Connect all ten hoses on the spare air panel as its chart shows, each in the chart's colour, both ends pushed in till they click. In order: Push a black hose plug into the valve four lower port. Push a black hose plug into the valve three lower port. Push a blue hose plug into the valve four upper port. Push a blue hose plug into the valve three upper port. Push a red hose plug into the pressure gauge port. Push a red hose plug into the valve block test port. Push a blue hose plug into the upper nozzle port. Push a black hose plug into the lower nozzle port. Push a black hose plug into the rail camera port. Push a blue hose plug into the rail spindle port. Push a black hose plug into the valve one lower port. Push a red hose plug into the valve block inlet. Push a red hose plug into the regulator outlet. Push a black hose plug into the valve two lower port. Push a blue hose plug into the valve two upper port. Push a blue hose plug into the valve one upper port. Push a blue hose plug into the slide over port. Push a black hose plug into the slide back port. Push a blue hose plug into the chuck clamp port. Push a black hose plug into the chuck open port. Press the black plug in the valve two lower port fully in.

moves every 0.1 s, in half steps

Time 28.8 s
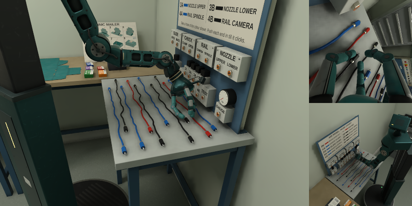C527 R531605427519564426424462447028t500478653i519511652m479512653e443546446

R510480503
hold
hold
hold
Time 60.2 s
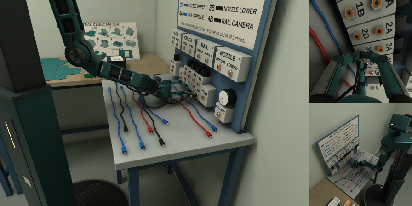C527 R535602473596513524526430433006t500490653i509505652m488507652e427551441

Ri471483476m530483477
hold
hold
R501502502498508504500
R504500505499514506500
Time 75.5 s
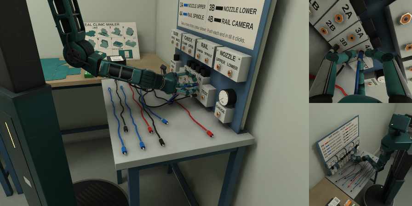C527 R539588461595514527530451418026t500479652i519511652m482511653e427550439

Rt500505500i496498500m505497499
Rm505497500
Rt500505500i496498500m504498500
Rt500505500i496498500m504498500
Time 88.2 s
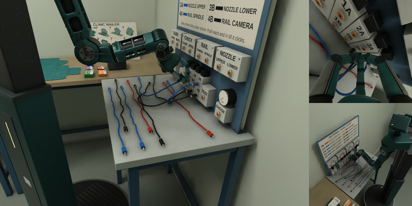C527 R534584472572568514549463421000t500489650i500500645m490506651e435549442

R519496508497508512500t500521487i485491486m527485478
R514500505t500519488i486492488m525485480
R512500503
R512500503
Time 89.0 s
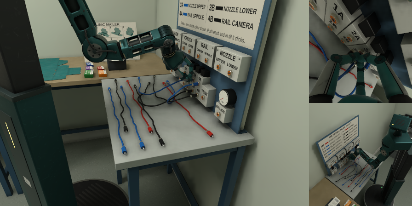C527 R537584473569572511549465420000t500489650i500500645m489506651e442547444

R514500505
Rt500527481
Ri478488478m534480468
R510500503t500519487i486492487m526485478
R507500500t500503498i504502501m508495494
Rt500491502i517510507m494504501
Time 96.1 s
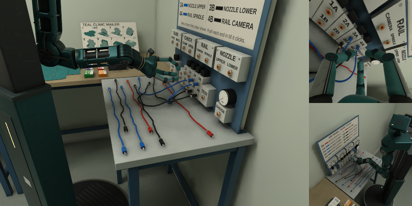C527 R520577461596528502515453413029t500477652i519511652m480511652e401550439

R539518416502536513500
R552518416502536513500
R553516418502534513500
R550516420502534513500
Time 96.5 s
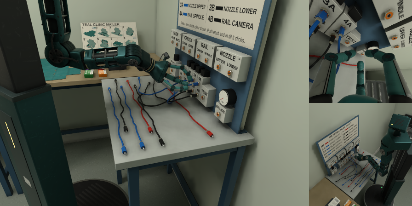C527 R530581442591537479498455411029t500477652i519511652m481511652e410551440

R546520418504536515500
R543524418505536514500
R543528418505536514500
R542532419505534514500
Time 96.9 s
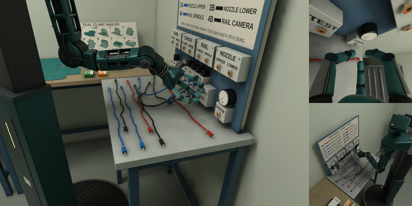C527 R539586425578546459479457412029t500477652i519511652m481511652e422551440

R540536423507534512500
R538540427507536512500
R533542438507536512500
R530544450507534510500
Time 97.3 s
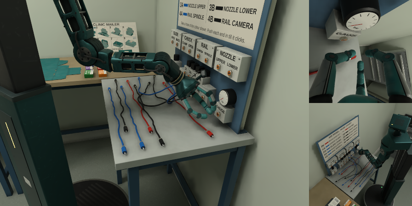C527 R546595410562555444461459417029t500477652i519511652m481511652e437549437

R525544466506526508500
R520538477505518506500
R512524489502510503500
R504510495501506502500
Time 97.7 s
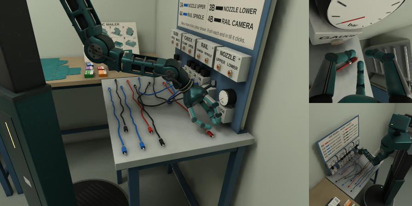C527 R549602405553559438453460422029t500477652i519511652m481511652e447545436

hold
R498500501
hold
hold
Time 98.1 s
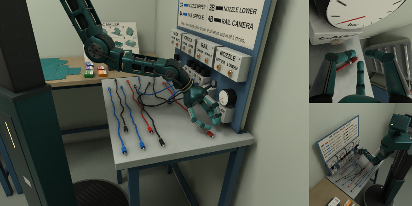C527 R549602405552559438452460422029t500477652i519511652m481511652e447545436

R491514494500496500500
R483526488500494500500
R484532489500494500500
R496526495t500503500i499499501m502499500
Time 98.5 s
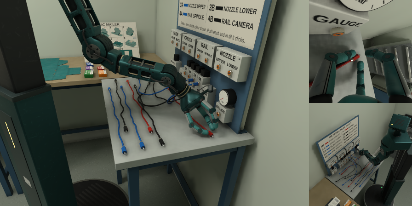C527 R547607403554559440455460420029t500477652i519511652m481511652e446546435

R500520500t500508500i494496501m504498500
R500510500t500505500i492495500m504497500
R500506500t500505500i495497500m504497500
R500504500t500504500i496498500m505497500
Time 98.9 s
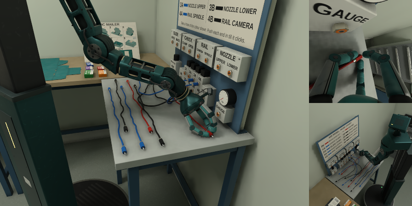C527 R547609403554559440455460420016t500484653i513507653m485509653e447545435

R500506500t500504498i494497497m506497497
Rt500505497i493496496m507496496
R500506500t500506497i493496496m508495496
hold
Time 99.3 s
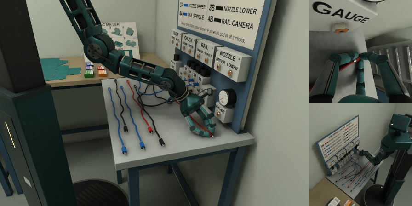C527 R547610403554558440455460420008t500485652i506503649m486508652e447545435

hold
Ri499499500
hold
R498502501
R498496501
R500494500
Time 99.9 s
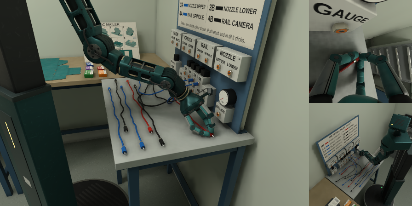C527 R547609403554559440455460420004t500487652i504502649m488507652e447545435

hold
R500500500t500505498i499499499m506497497
R500506500t500506498i498499499m507496497
R500510500t500506497i497498498m508495495
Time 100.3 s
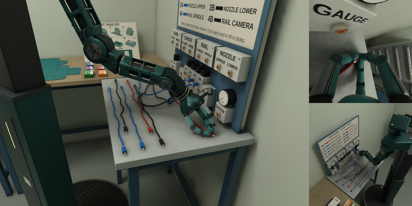C527 R547609403554559440455460420003t500488651i503502648m489507651e447545435

R500514500t500507497i496498498m509495495
R500516500i495497497m510494494
Rt500508496i495497497m511494494
Rt500509496i494497496m512493493
Ri494496496m513492493
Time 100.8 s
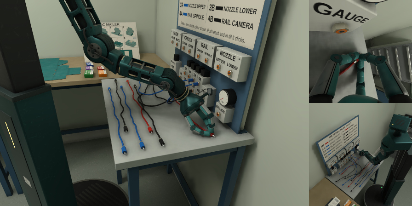C527 R547610403555558440455460420001t500488651i502501648m489506651e448545435

Rt500510495i493496495m514492492
Rt500511494i492495494m515491491
Rt500512494i491495494m516491490
R500510493i490494493m517490489
R500504480t500513493i489494492m518490488
R503494460t500514492i488493491m519489487
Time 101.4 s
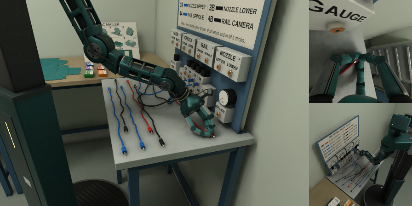C527 R547609401554559440455460420001t500488651i501501647m489506651e448545434

R504482442t500515492m520489487
R504468425500502500500t500516491i488493490m521488485
R498460417i487492490m522488485
R493458410t500517491i486492489m523487484
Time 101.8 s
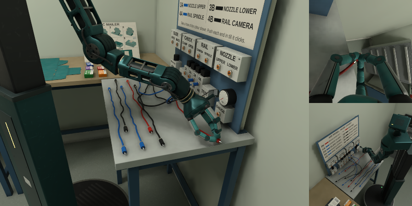C527 R547603385554559440454460420000t500489651i501500647m489506651e449544429

R489460408t500518490i485492488m524487483
R486460408t500518489i485491487m525486482
R480462407t500519488i484491486m526486480
R476464408t500520488i483490485m527485479
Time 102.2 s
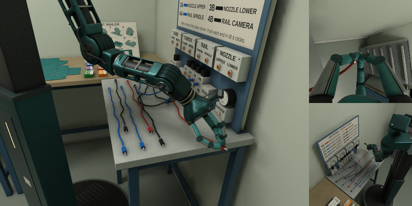C527 R544595366554559440455460420000t500489651i500500647m489506651e449542421

R473464408
R469466408t500521487i482489484m528484477
R467468410500502500500i481489483m529484476
R466468411t500522486i480489482m530484475
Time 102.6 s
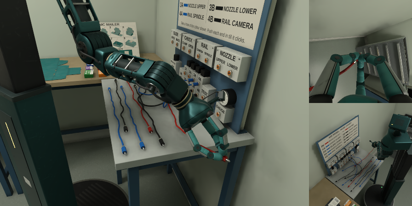C527 R537588347554559439454460421000t500489651i500500647m489506651e449539412

R466468411t500523485i479488481m531483474
R467468412
R468470417t500524484i478487479m532482472
R471472424t500525483i478487478
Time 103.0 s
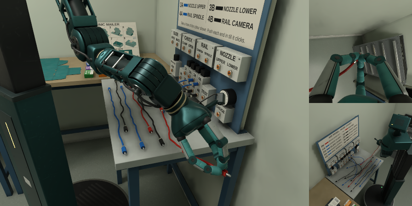C527 R530582329553559439454460421000t500489650i500500646m489506651e449535402

R475476436t500522486i480489482m529483476
R480480447498502501500t500520488i483490485m527485479
R484484459
R488490471
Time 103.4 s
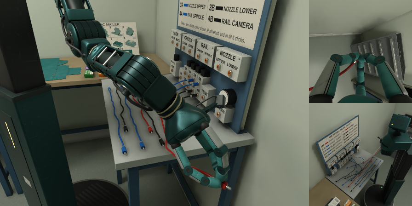C527 R526578319553559439453459421000t500489650i500500646m489506651e449530394

R495494486
hold
hold
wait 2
R500498500
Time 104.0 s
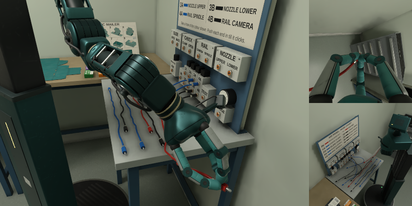C527 R526577318553559439453459421000t500489650i500500646m489506651e449529393

R500496503
R496498515500498500500
R494502529500496500500
R490504547494486502500
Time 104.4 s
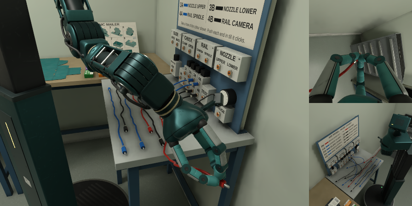C527 R525577321553559439455460421000t500489650i500500646m489506651e448531395

R489502558490474503500
R486502571489466506500
R483500578488466507500t500523485i480488481m530483474
R484500585486466505500t500526482i477487477m533481470
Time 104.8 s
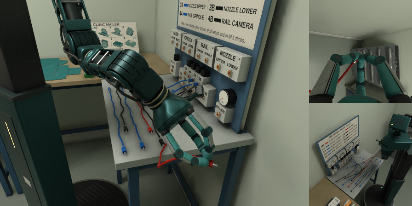C527 R523577335563556447473452417000t500489650i500500646m489506651e442538404

R486500588486466505500t500529480i474485473m536479466
R488500587488466507500
R489502586488466507500t500528480
R493502588489464506500
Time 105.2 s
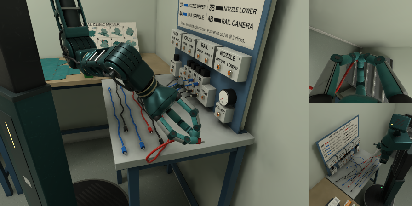C527 R520577353573555458496443418000t500490650i500500646m490506652e437544414

R498502587488464504500
R506504585488466504500
R514506585488466507500t500526482i476486477m533481469
R522504583488466507500t500521487i482489484m528484477
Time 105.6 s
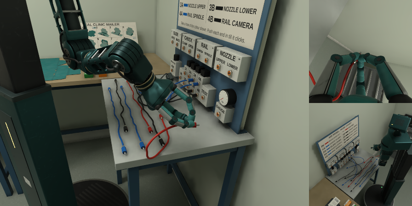C527 R521578372579555473518436425000t500490650i500500646m490506652e434547421

R528506581488466507500t500520488i483490486m526485479
R533508580488466504500
R534512579488466504500
R533514578489466506500
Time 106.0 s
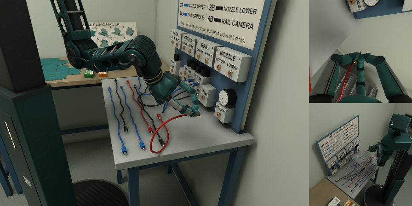C527 R528580389582556487538431438000t500489650i500500646m490506652e436547425

R534516579489468506500
R535522584491476504500t500521487i482490484m527484478
R538526584494486502500
R540536580498494501500t500522486i481489483m528484476
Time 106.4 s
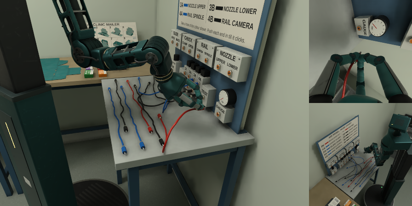C527 R536584407581558498550429451000t500489650i500500646m490506652e439547429

R542544566t500524485i479488481m530482474
R541550544t500527482i476486477m533481470
R538550524t500529479i474485472m536479465
R534542512i474485473
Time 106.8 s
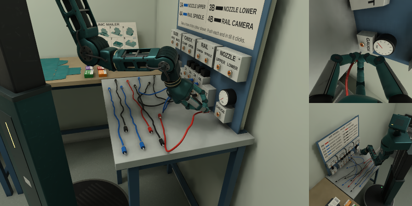C527 R544594417581558498550429451000t500489650i500500646m490506652e444546431

R530530507
R518516504
R507506502
Rt500525484i479488480m531482473
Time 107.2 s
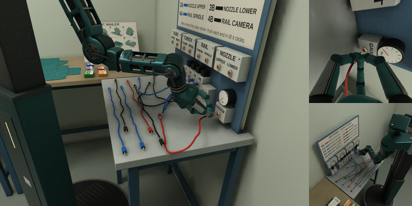C527 R549599418581558499550429451000t500489650i500500646m490506652e448544430

R500500500t500521487i483490485m527484478
hold
hold
hold
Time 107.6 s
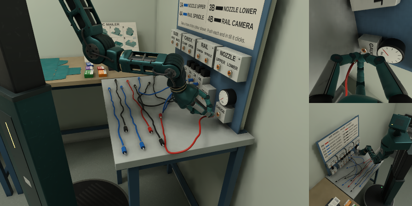C527 R549599418581558499550429451000t500489650i500500646m490506652e448544430

hold
hold
hold
hold
